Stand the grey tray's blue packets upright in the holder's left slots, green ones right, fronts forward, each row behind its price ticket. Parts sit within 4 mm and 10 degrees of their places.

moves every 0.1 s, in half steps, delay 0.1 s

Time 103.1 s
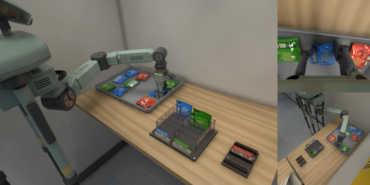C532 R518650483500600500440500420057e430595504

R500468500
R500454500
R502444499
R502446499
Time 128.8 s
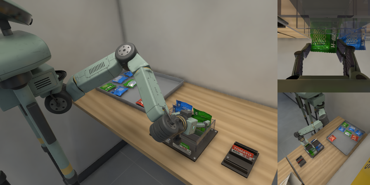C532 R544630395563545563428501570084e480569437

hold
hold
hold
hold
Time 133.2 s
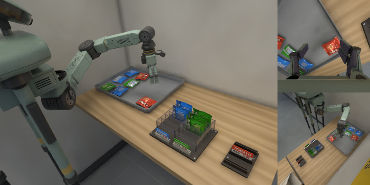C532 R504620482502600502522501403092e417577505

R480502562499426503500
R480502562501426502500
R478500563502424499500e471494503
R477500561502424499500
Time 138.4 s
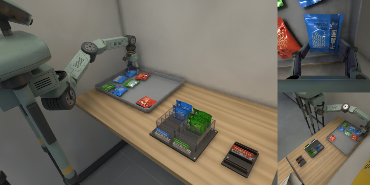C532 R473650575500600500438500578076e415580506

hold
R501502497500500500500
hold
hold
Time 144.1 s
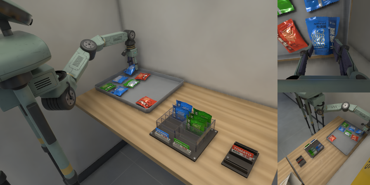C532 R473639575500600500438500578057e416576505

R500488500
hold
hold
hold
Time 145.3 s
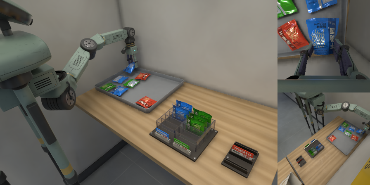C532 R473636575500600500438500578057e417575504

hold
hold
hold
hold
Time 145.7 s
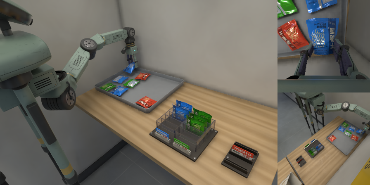C532 R473636575500600500438500578057e417575504

hold
hold
B499499500
B491495500
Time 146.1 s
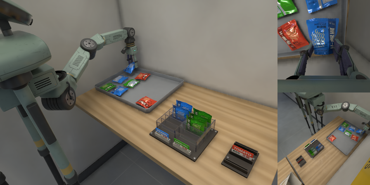C532 R473636575500600500438500578057e417575504

B478489501
B464482501
B454476501
B450474501
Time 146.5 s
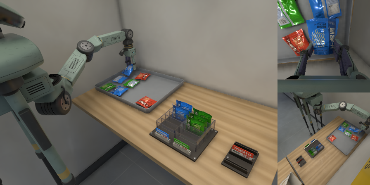C532 R469637564500600500438500578057e414575496

B453475501
B462480501
B474486501
hold
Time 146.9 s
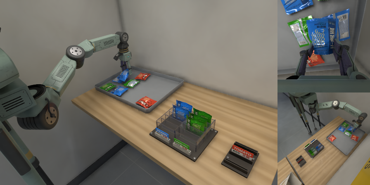C532 R462636545500600500437500578057e407575475

hold
hold
hold
hold
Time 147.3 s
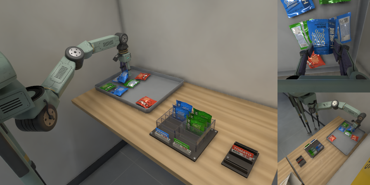C532 R462637544500600500437500578057e406575472

hold
hold
hold
hold
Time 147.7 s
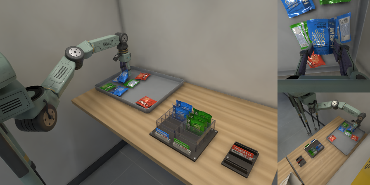C532 R462636544500600500437500578057e406575472

hold
hold
hold
hold
hold
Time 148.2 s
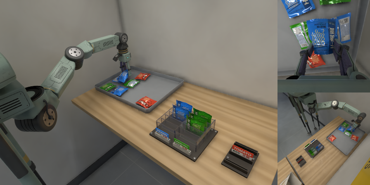C532 R462636543500600500437500578057e406575472

hold
hold
hold
hold
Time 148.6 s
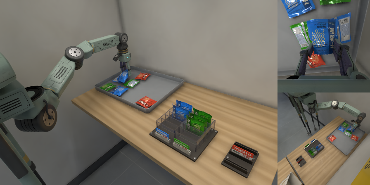C532 R462636543500600500437500578057e406575472

R508482484500530500500
R515466468500560500500
R520456459500572500500
R518456460500572500500
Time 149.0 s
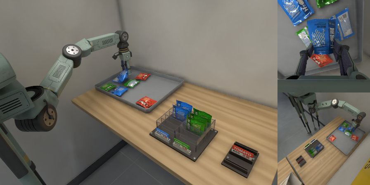C532 R464632539500600500461500592057e404572471

R521458461502574499500
R520458459503574497500e471482497
R520456459507574495500e457498505
R520458459509574494500e454508508
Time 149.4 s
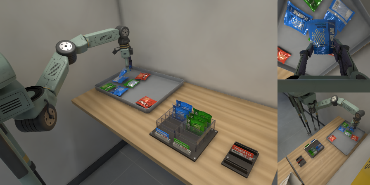C532 R468623531502600502513498599057e400566470

R521460461511574495500e460510508
R522462459513574495500e464506506
R523464456514574497500e466502501
R522470454516572498500e472510505
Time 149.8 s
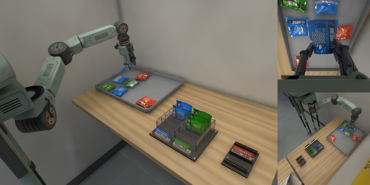C532 R472614522508599509562488578057e391567471

R523474450517572500500e474510504
R525480449518572501500
R526484448518570501500
R526488446520570502500
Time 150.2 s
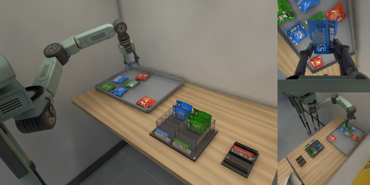C532 R478609510516597517594480527057e384568472

R526494446521570504500
R525496445522570506500
R525498445523570508500e494518507
R525498445525570507500e498530512
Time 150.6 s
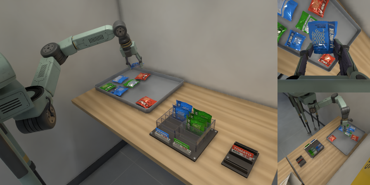C532 R482608500521595523597483481057e382567471

R526500446527570508500e501522508
R525498445528568510500
R525498445529566512500
R525498445529566512500
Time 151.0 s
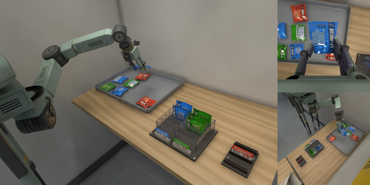C532 R487607488528592529576498435057e382571473

R527498444531568513500
R526496446532564515500
R527498444533564517500e518492497
R527500444533564517500e526516507
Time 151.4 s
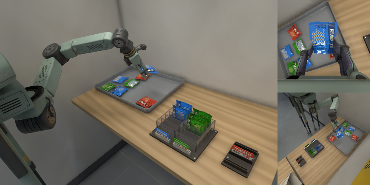C532 R493607477534587535536523410057e384568472

R525498445535564518500e528516506
R526498446536562520500e527494498
R525496445538560519500e532498498
R525496445539558521500e538510502
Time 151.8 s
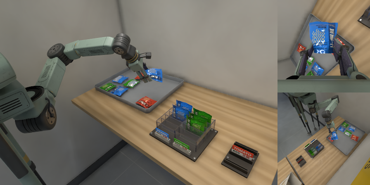C532 R499606463541581542483551416057e391569472

R525500445540558523500
R525498445540558525500e541496494
R525496445542556524500e545500495
R527498444542556524500e546498492
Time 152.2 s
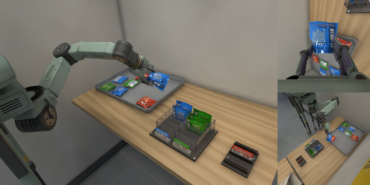C532 R503606453545576546448565444057e397569472

R528498446543554526500e550500490
R525498445544552528500e550492486
R525498445546552529500e553494483
R525498445547552531500e554492480
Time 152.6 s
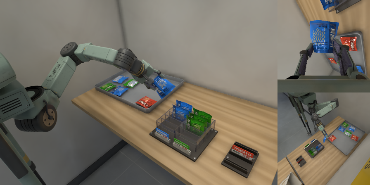C532 R509605441550570551423563491057e408569469

R525498445547550531500e553486476
R525496445547548531500e555492476
R525496445547546531500e553486470
R525498445550544532500e556490468
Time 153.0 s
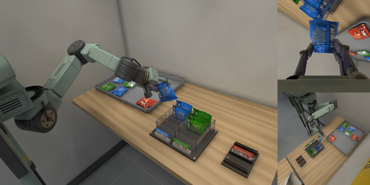C532 R514605429555563555417539539057e419566465

R526500446550542533500e557488466
R528504446549540530500e554482458
R536516446536526515500e558484452
R540532449523510497500e564500455
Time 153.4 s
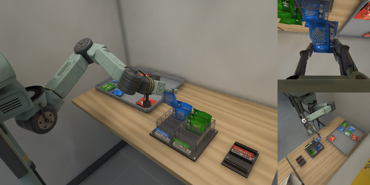C532 R519605418559554560428502569057e430563457

R533546476513500488500e551516471
R525552503509500490500e530524488
R512534513506500493500
R504514505
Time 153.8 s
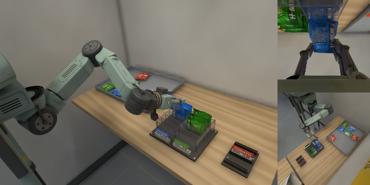C532 R526615415563544564429500570057e441565450

hold
hold
hold
hold
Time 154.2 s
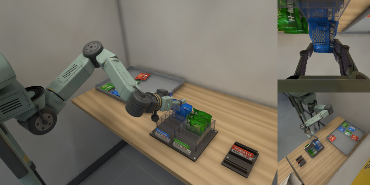C532 R526615415563544564429500570057e441566450

hold
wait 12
R498502501491498506500
R496504502484498509500
R496504502480496510500
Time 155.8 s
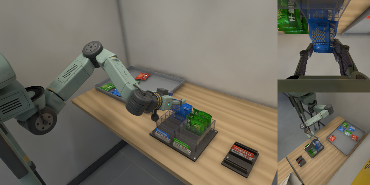C532 R526615415562548563428501570057e441566451

R496504500480496510500
R497510499
R498518501494500502500
R500522500
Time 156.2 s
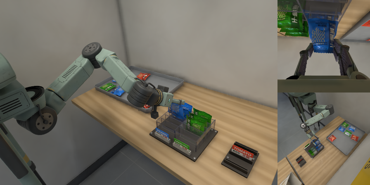C532 R525617415558557558427504568057e439568453

R500522500
R500528500
R502534499503502501500
R503538497503502503500
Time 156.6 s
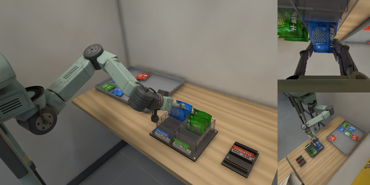C532 R525622415558558558427505568057e440571453

R505536496503504503500
R503526497503504503500
R503518497503504503513
R505508496
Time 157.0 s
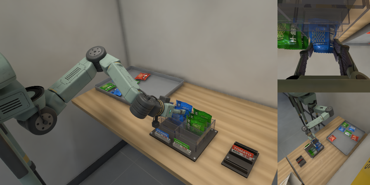C532 R526629414558557558429501570057e442573453

R505502496501500502528
R503500497497498499500
R502500499497496497500
hold
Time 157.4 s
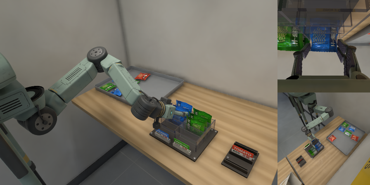C532 R527630413558558558429501570083e444574452

hold
hold
hold
hold
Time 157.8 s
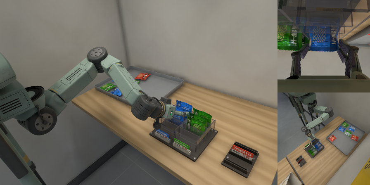C532 R527630413558557558428502569086e444574452

hold
hold
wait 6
R489494489e501504502
R478490479
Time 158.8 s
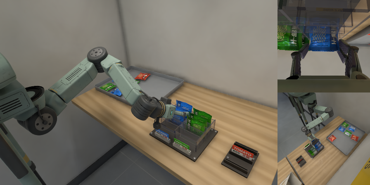C532 R527630413558557558428502569086e444574452

R474488474
R476484477498500501500
R474456493494500507500
R469432515487498510510
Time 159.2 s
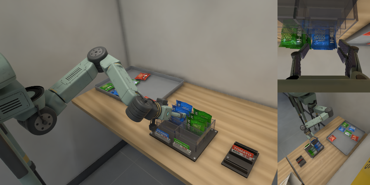C532 R522627409558558558428502570086e444573451

R466442548476486503500
R463474580465474493500e421524565
R464498597455460484500
R464506597452450478500
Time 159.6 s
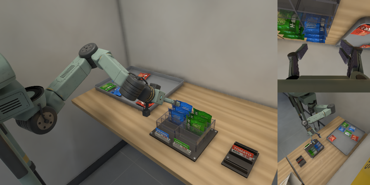C532 R515617418552568552422512562096e432571460

R464506597452444478500
R466506596452442478500
R466504596453440480500e430556535
R465504594456440483500e438556527
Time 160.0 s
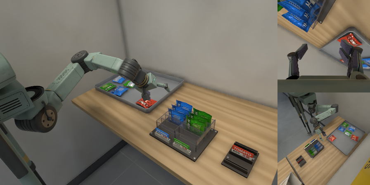C532 R508618438544578544410540519096e414582472

R464506597459438484500e442552522
R466506596459436484500
R465506594460434486500e442510511
R465504594463434489500e447494507
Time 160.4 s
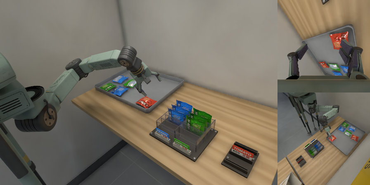C532 R501619458536586536420548465096e402593476

R464502592466434490500
R463504595467432492500
R465506594467432494500
R465504594470430495500e478486500
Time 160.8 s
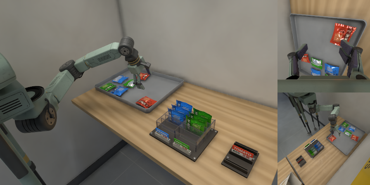C532 R493620478527592527452537421096e393594478

R465504594471428499500e488474498
R463502595474428500500
R465506594475428502500
R467506593477428503500e514478497
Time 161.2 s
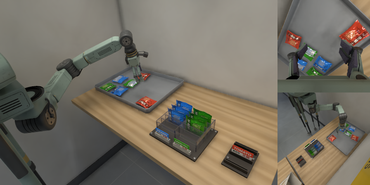C532 R486621498517597517500517401096e391592477

R466504592480428504500e522466495
R465502594483426507500
R465510594484426509500
R467522589485430510500
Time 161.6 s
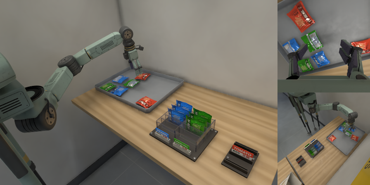C532 R478622518507599507551502414096e396587477

R473548571490450508500
R482572551496472506500
R492582527502490504500
R499570509503498501500
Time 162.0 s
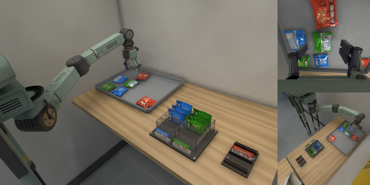C532 R473631533500600499579499439096e406589475

R502542499
hold
R502500499
hold
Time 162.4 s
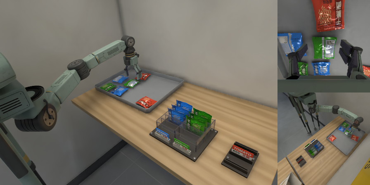C532 R473640534500600500580500440096e405593476

hold
hold
R502516499
R502530499
R502534499
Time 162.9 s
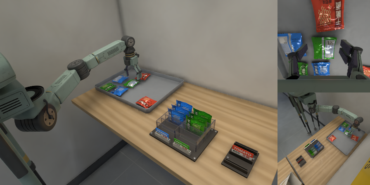C532 R473641534500600500580500440096e405594476

R500526500
R500522500
R500520500
R500516500
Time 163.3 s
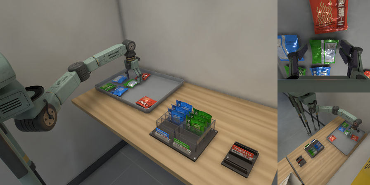C532 R473648534500600500580500440096e404597476

R500512500
hold
hold
R500500500500500500461
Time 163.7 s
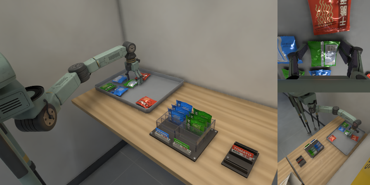C532 R473650534500600500580500440096e404599476

hold
hold
hold
hold
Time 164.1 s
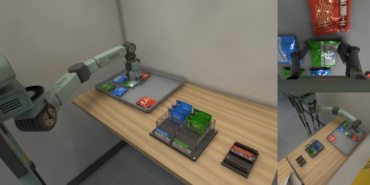C532 R473650534500600500580500440084e404599476

R498500501
hold
hold
hold
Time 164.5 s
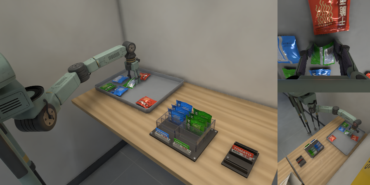C532 R473650534500600500580500440058e404598476

hold
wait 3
R500498500
R500488500
R500468500
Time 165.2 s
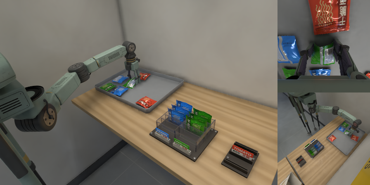C532 R473649534500600500580500440057e404598476

R500452500
R500444500
R500446500
R500464500
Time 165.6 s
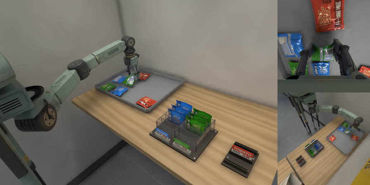C532 R473638534500600500580500440057e406592476

hold
hold
hold
R500500500
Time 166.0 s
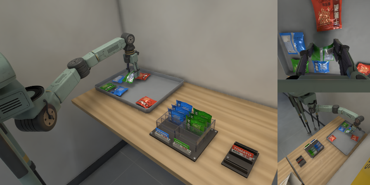C532 R473636534500600500580500440057e406591475

hold
hold
hold
hold
hold
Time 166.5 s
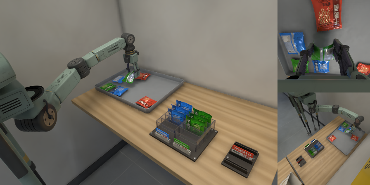C532 R473636534500600500580500440057e406591475

hold
hold
hold
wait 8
R513470469500502500500
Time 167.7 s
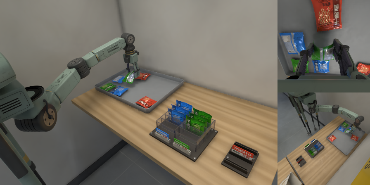C532 R473636534500600500580500440057e406591475

R526440436
R532424420503504497500
R531428423506502493500
R535428421511502489500e464456497
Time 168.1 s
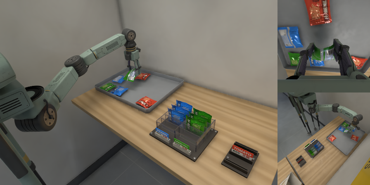C532 R477627524501600501579500439057e403587476

R536430418514502486500
R534442413514504486500
R537454410514504486500
R540468402516502485500
